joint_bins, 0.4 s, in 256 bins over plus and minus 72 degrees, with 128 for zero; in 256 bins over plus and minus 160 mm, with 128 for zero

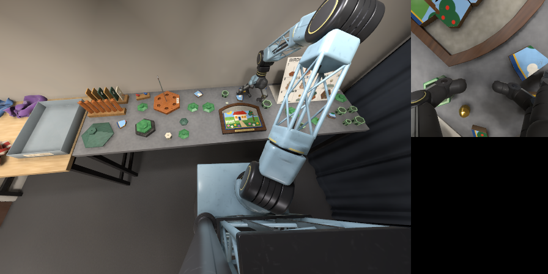R joints 26 48 18 93 -20 54 -42, 705 -176 32, -21 -1 -98, 71 69 -15, 45, tips 0 -35 158, 30 122 159, 0 33 161, -30 129 153. Torso joints 473. Base. Head -2 63. Camera 3 201 804, 45 -1 -89, -3 -100 0

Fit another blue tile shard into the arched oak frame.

133 128 127 128 127 128 122 77 128 128 128 128 128 128 128 128 128 128 125 131 128 128 128 128 128 128
